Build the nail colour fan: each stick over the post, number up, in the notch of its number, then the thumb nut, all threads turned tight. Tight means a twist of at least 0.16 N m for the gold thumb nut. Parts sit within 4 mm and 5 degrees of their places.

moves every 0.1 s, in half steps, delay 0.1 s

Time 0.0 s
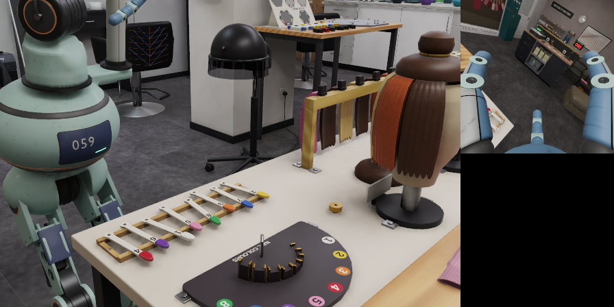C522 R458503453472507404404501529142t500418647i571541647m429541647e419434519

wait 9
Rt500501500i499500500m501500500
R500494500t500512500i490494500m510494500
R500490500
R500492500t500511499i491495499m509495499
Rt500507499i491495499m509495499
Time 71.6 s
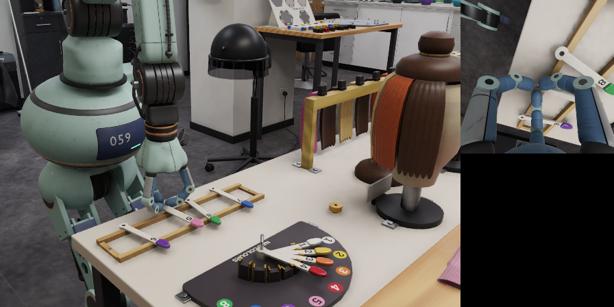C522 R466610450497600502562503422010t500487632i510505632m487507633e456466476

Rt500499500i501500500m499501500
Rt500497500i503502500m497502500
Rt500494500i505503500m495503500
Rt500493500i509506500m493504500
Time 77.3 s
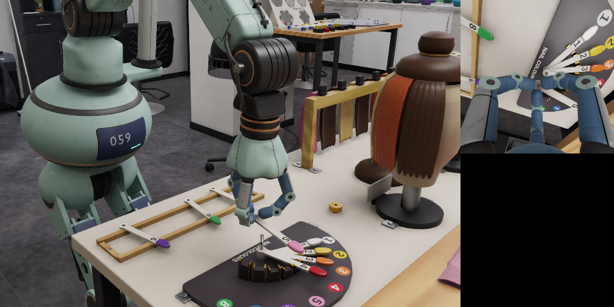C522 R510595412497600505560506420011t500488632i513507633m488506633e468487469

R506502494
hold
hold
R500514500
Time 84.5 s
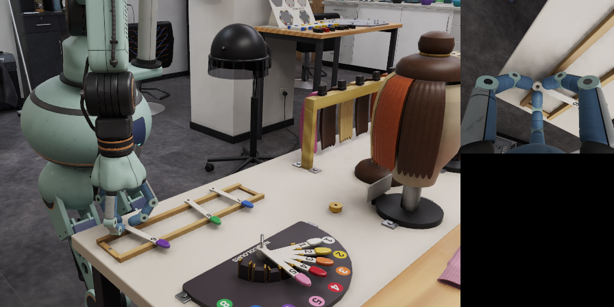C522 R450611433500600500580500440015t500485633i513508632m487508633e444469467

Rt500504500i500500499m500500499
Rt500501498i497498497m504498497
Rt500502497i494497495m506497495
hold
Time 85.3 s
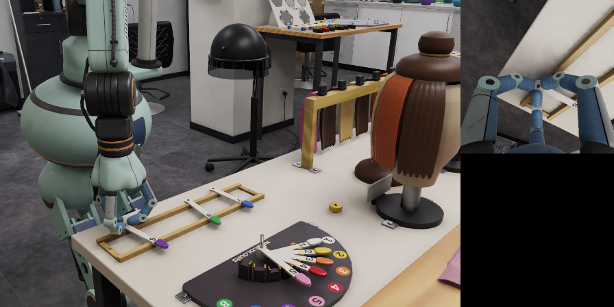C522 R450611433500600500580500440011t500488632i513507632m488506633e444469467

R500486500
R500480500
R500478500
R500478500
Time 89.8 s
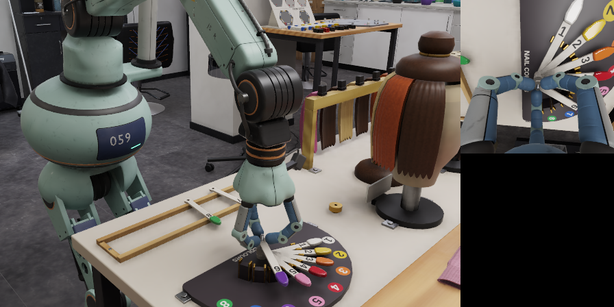C522 R512604410499600505531505405011t500488632i513507632m488506633e470496466

R500512500
hold
hold
hold
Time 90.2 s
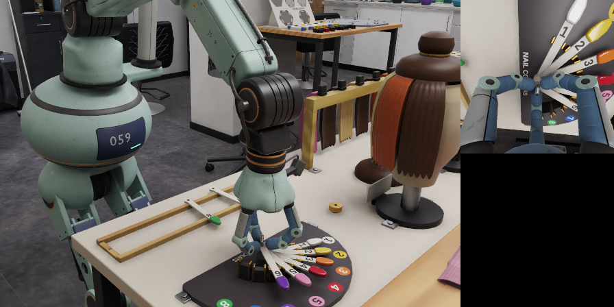C522 R512606410499600505531505405011t500487632i513506632m488506633e470497466

Ri497499498m504499497
Rt500501499i499500499m501500499
Rt500499500i501501500m499501500
Rt500496500i503502500m497502500
Rt500494500i505503500m495503500
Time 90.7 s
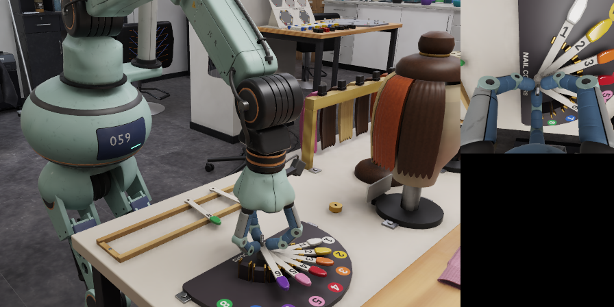C522 R512606410499600505531505405011t500487632i513507632m488506633e470497466

Rt500492500i506504500m493505500
Ri504503500
Rt500496501
Rm499501500
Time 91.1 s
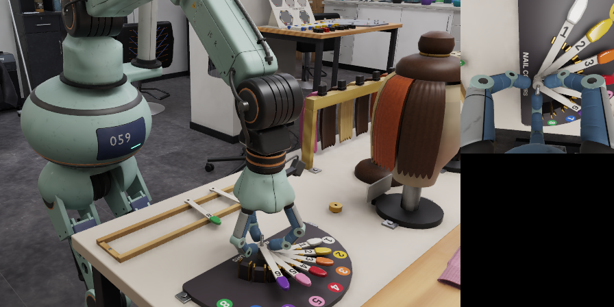C522 R512606410499600505531505405024t500480632i518510632m483509633e470498466

hold
R500498500
R500484500
R498468503
R491458527500496500500
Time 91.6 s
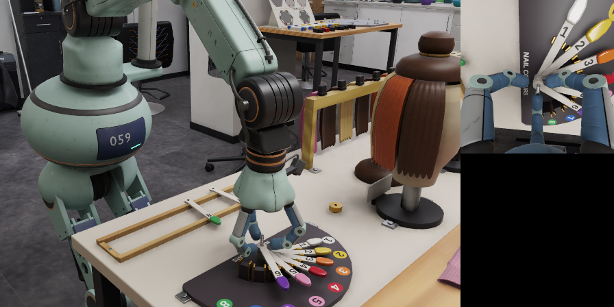C522 R512605410499600505531505405029t500478633i519511632m481511633e470497466

R481462556500490500500
R473472582498486499500
R467484597498482499500
R465492600498478499500
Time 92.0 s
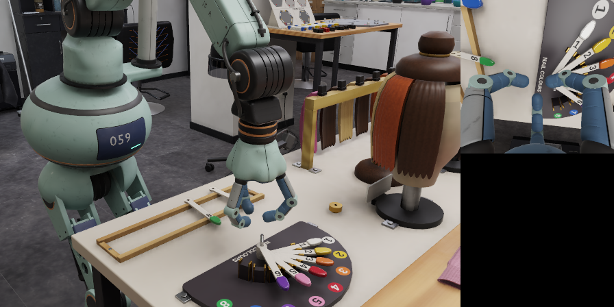C522 R509598421499600504537504407029t500478633i519511632m481511633e468482472

R465496600499476502500
R463502603499476502500
R463504603498476499500
R465508600498478499500
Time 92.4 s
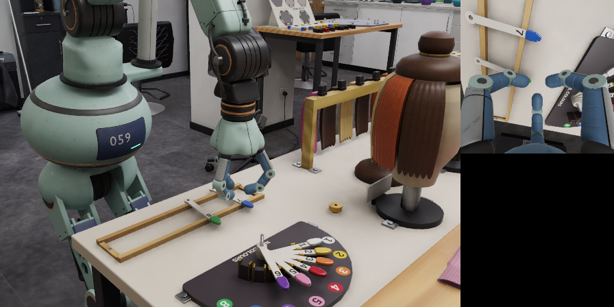C522 R501597442499600502552502415029t500478633i519511632m481511633e466467483

R466514598500478500500
R467520592500480500500
R471522585500484500500
R478522561500490500500
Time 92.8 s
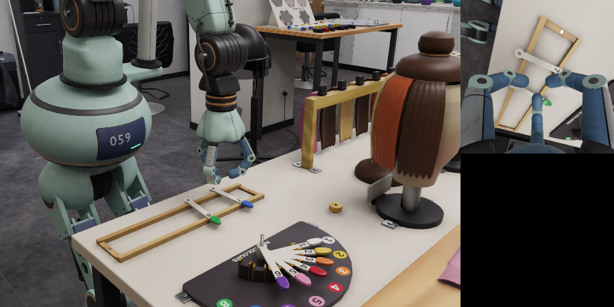C522 R494600464500600500566500425029t500478633i519511632m481511633e465460491

R488518537
R494510518
hold
hold
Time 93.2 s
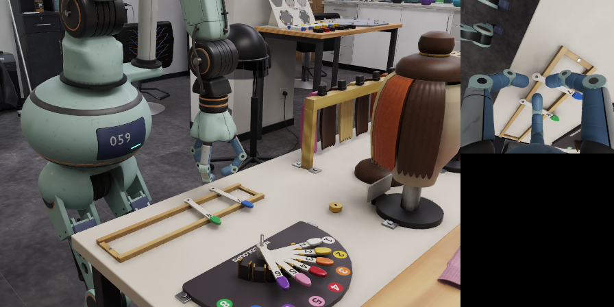C522 R491603473500600500569500428029t500478633i519511632m481511633e467460493

hold
R498514499500498500500
R498526496500496500500
R498530496500496500500
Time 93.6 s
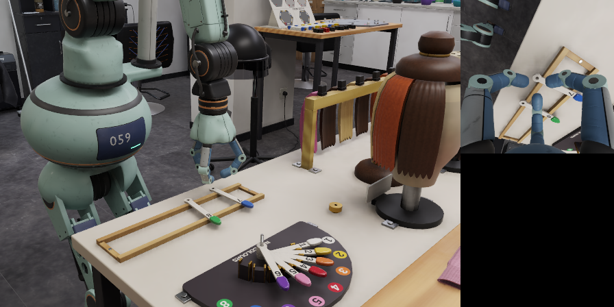C522 R490604473500600500569500428029t500478633i519511632m481511633e468461492

R499526497
R499520502
R500514500
R500508500
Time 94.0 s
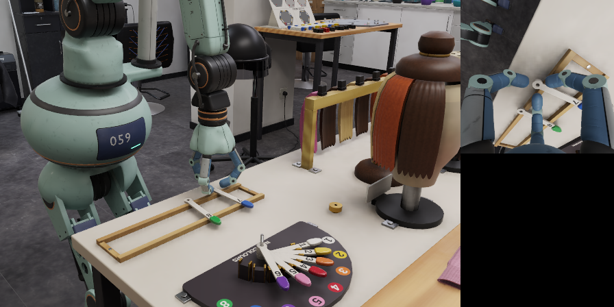C522 R490610473500600500571500429029t500478633i519511632m481511633e470465490

hold
hold
Rt500506500i496498501m505498500
hold
Ri496498500m504497500
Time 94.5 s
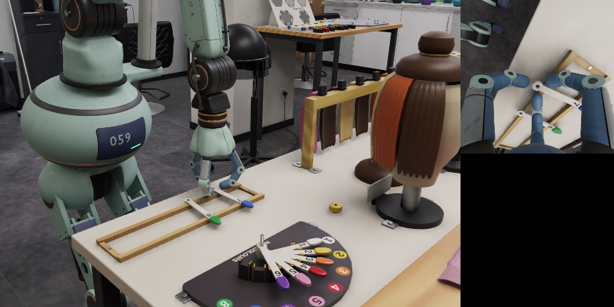C522 R490611473500600500571500429027t500479633i519511632m481511633e471466489

Rt500504500i495497500m504497500
Rt500504500i495497500m504497500
Rt500504500i495497500m505497500
Rt500504500i495497500m505497500
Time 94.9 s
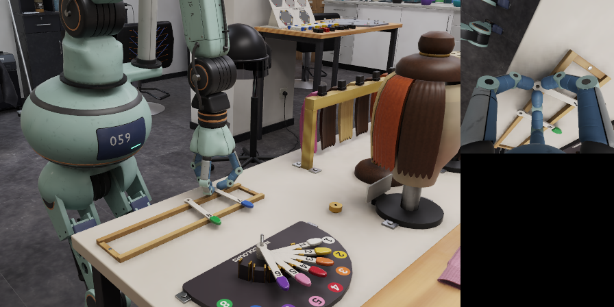C522 R490611473500600500571500429013t500486633i513507633m487507633e471466489

Rt500500499i498499498m502500498
Rt500502497i495498496m505498496
Rt500503497i494498495m506498495
Rt500503498
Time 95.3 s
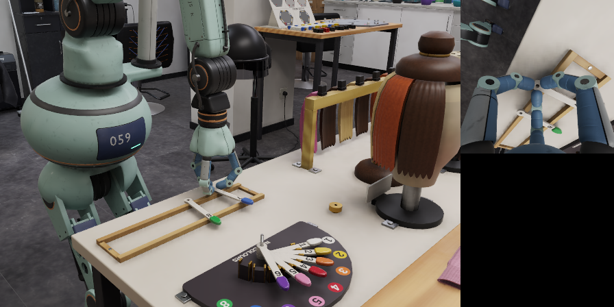C522 R490611473500600500571500429012t500487633i513506634m487506633e471466489

Rt500502499
hold
hold
R500494500
R500486500
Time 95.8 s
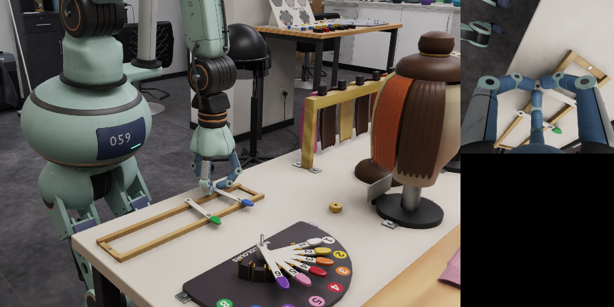C522 R490611473500600500571500429012t500487632i513506633m487506633e471466489

R500480500
R500478500
R500478500
R500478500
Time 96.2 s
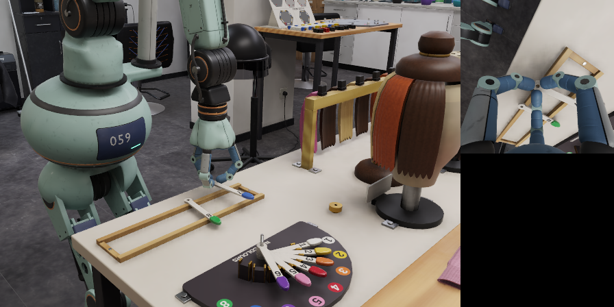C522 R490607473500600500571500429012t500487632i513506633m487506633e469463491

R500486500
hold
hold
hold
R504486489500502500500
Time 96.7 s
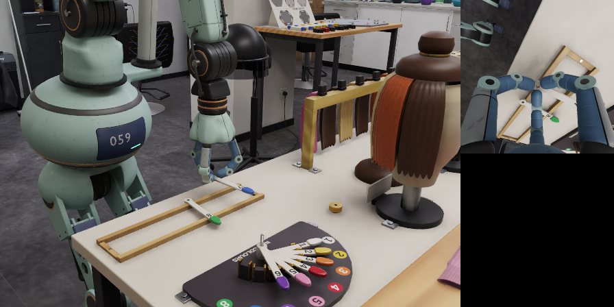C522 R490604473500600500571500429012t500487632i513506633m487506633e467461492

R509472473500508500500
R518464448500520500500
R528462428502530501500
R530466416502536501500
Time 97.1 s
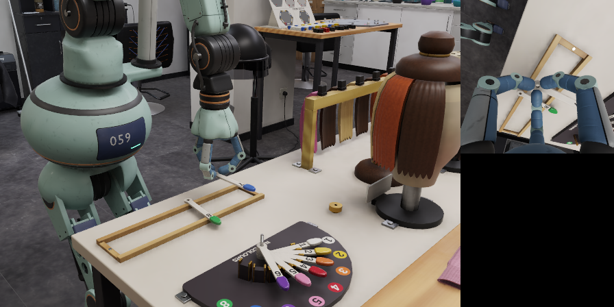C522 R491600469500600500567500426012t500487632i513506633m487506633e465459492

R530476416502538501500
R530484416502540501500
R530488416499540502500
R530492416499538502500
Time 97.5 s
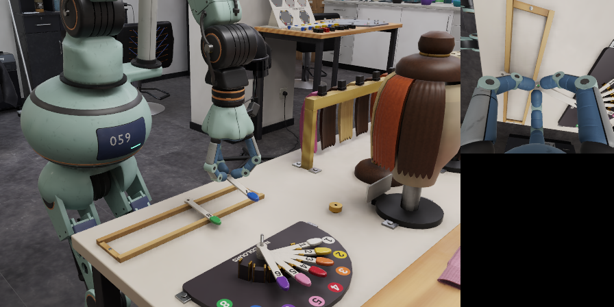C522 R499593449499600502541502409012t500487632i513506633m487506633e464462486

R529496418500538500500
R530502413501538498500
R531504411500538500500
R532508410500536500500
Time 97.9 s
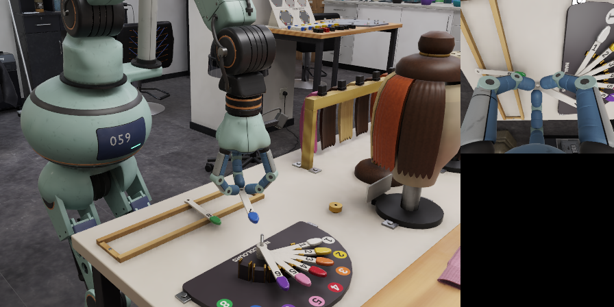C522 R504592433499600503517503402012t500487632i513506633m487506633e466471479

R532512412500534500500
R524514431500524500500
R517512454498512499500t500501500i493499496
R510506478
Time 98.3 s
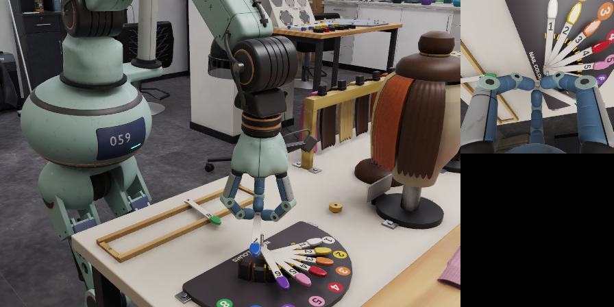C522 R511594413500600504490504401012t500487632i513506633m487506633e468486470

hold
R500500500m507499496
hold
R500502500
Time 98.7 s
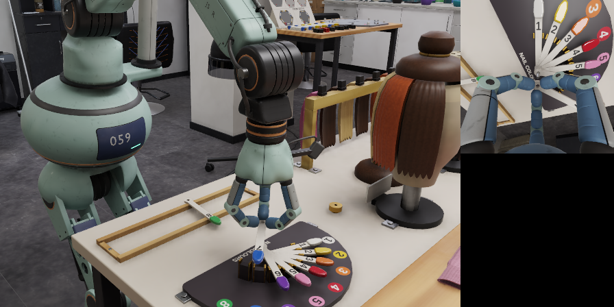C522 R512595410500600504488504401012t500487633i513506633m487506633e469489468

R500514500503498499500
R500526500505498499500
R498524499i493499495
R498512499502500501500
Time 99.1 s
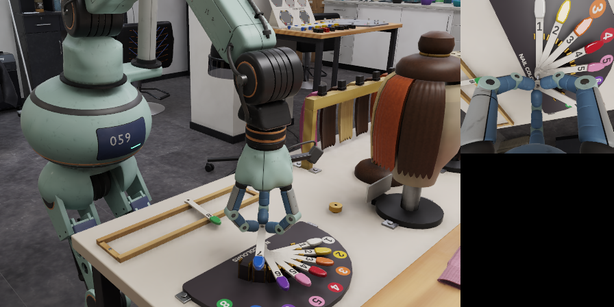C522 R512597410500600505489505401012t500487632i513506633m487506633e469492467

R500506500
R502504501
R500504500
R500504500
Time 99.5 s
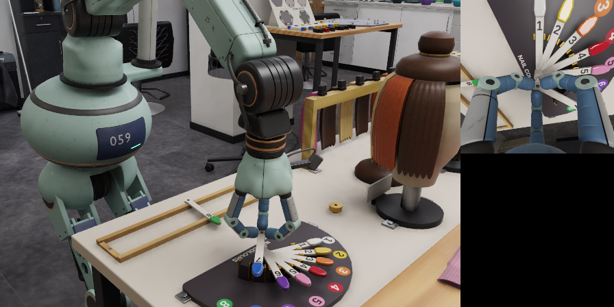C522 R512600410500600506489506401012t500487632i513506633m487506633e469494467

hold
Ri493499496
R500500500
hold
R500502500
R500510500503498499500
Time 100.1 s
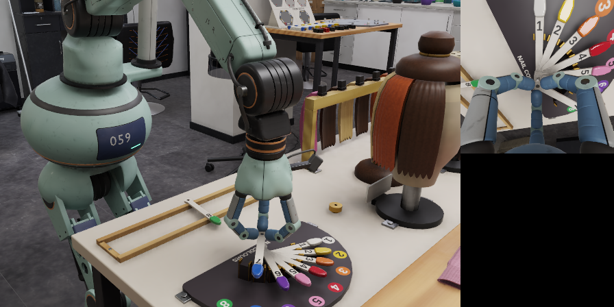C522 R512601410500600506489506401012t500487632i513506633m487506633e469494467

R500516500505498499500
R500516500
R500514500502500501500
R500510500
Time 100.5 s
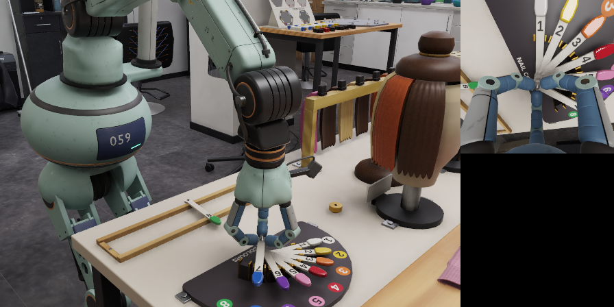C522 R512604410501600509490509401012t500487632i513506633m487506633e469497465

R500510500
hold
Rm507499495
hold
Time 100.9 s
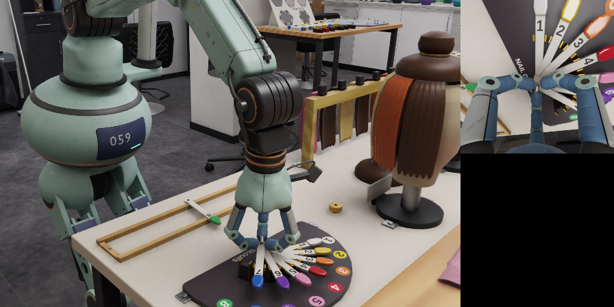C522 R512605410500600509490509401012t500487633i513506633m487506633e470499465

hold
hold
hold
Ri496499498m504500498
Rt500499500i499500500m501500500
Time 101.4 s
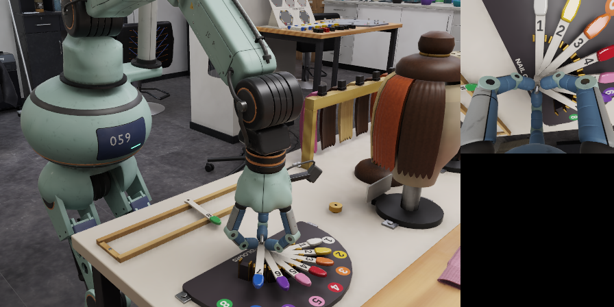C522 R512605410500600509490509401012t500487633i513506633m487506633e470499465

Rt500498500i502501500m498501500
Rt500495500i504502500m496502500
Rt500492500i507505500m493504500
Rt500493500i505504500m495504500
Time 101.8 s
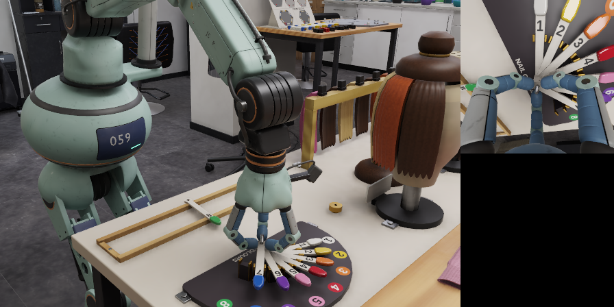C522 R512605410500600509490509401013t500486633i513507633m487507633e470499465

hold
hold
hold
hold
R500492500
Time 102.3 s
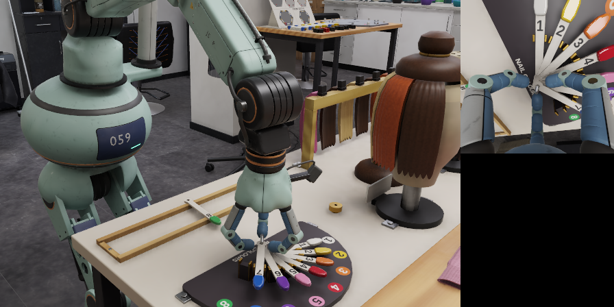C522 R512605410500600509490509401028t500478633i519511633m481511633e470499465

R500478500
R490466513500496500500
R474464536498488499500
R460470558498480499500
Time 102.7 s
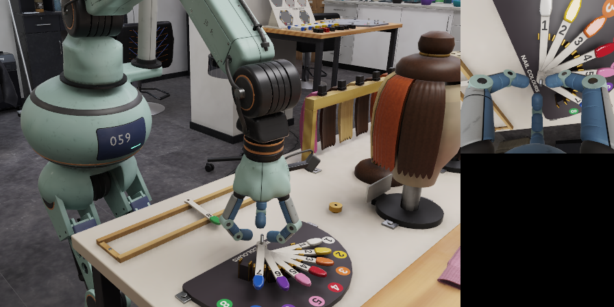C522 R511600412500600509492509401028t500478633i519511633m481511633e469494466

R450480575497472501500
R446490577497466501500
R446496577496464500500
R448500574496466500500
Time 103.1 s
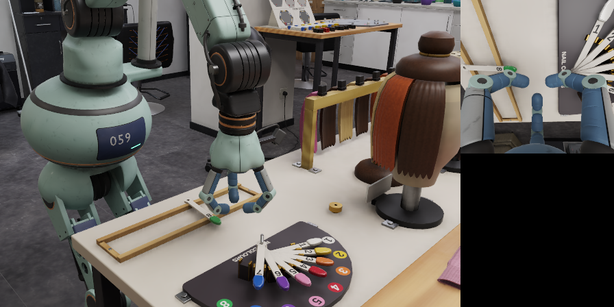C522 R500597427499600506514506401028t500478633i519511633m481511633e465476474

R448502574497466501500
R448506574498466499500
R447510576497466498500
R447516576497466498500
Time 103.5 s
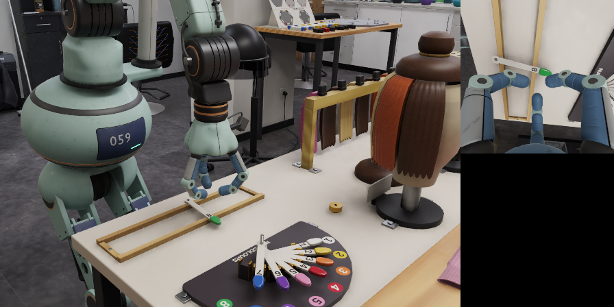C522 R489598443499600502539502408028t500478633i519511633m481511633e461465481

R450522570498470499500
R458522557500478500500
R470520540500486500500
R484516523
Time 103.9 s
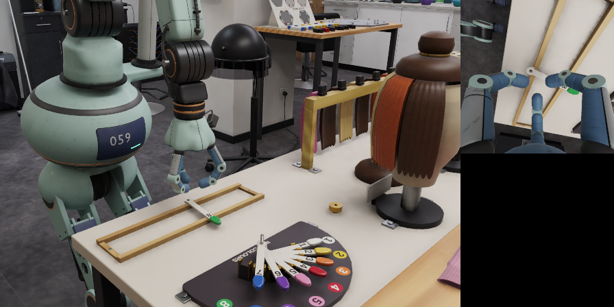C522 R479602457500600500556500417028t500478633i519511633m481511633e459460485

hold
hold
hold
hold
R500512500
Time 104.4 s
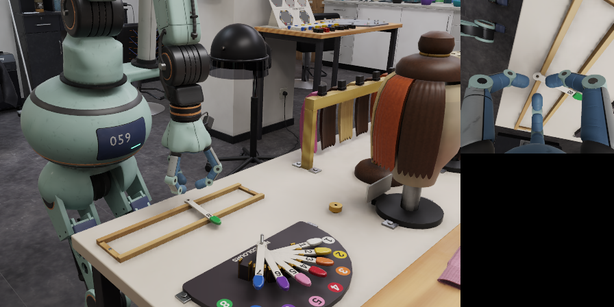C522 R478604459500600500557500418028t500478633i519511633m481511633e460461485

R500524500500498500500
R500530500
R500526500
R500520500
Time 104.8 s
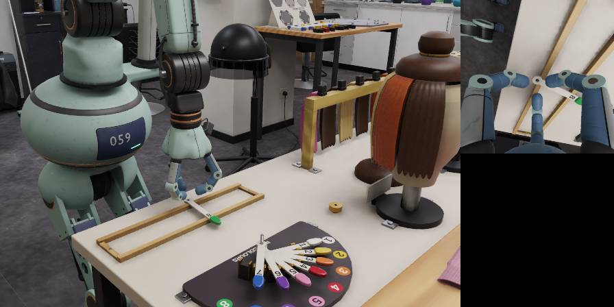C522 R478608459500600500558500419028t500478633i519511633m481511633e461464483

R500514500
R500508500
hold
hold
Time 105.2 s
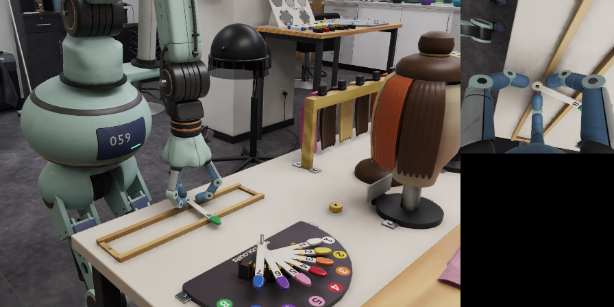C522 R478611459500600500558500419028t500478633i519511633m481511633e463466481

Rt500506500i495497500m504498500
hold
Rm504498500
Rt500504500i495497500m504497500
Rt500503500i495497500m504497500
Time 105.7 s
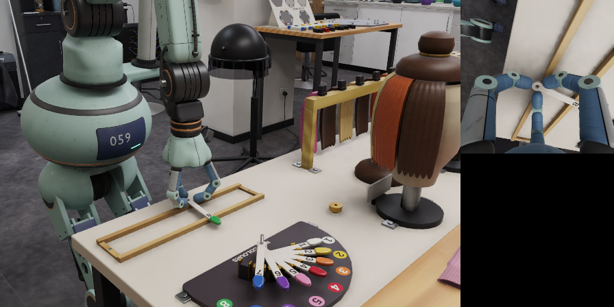C522 R478611459500600500558500419019t500484633i515509633m484509633e463466481

Rt500504500i495497500m504497500
Rt500504500i498499500m502499500
Rt500501499i497499498m503499498
Rt500502497i494497495m506497495
